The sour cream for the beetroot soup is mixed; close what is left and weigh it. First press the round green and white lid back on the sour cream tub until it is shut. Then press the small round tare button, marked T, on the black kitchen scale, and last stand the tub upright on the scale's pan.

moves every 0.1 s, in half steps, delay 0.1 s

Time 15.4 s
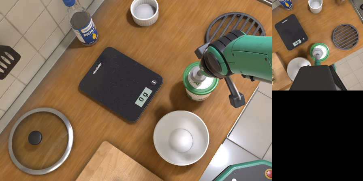C571 R520704326488597521587500549040e552574269

hold
hold
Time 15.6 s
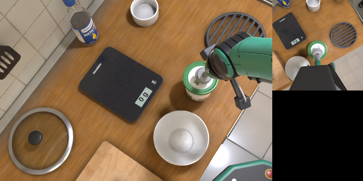C571 R521704326488597521587500549040e552574269

hold
hold
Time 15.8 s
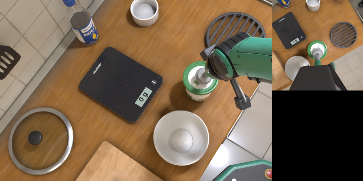C571 R521704326488597521587500549040e552574269

hold
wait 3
R496514502
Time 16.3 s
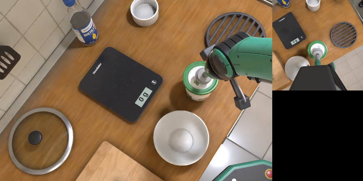C571 R521704326488597521587500549040e552574269

R494528505497500499500
R494532505
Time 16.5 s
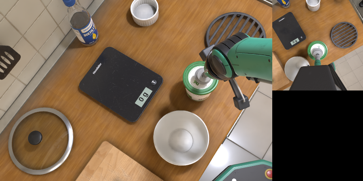C571 R520707327489597520587500549040e551576271

R495526507
R496526505
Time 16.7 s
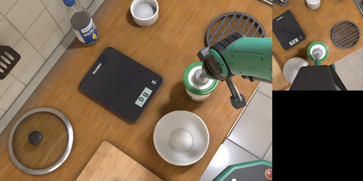C571 R519710328489597520587500549040e550579273

R497524504501500502460
R500518500
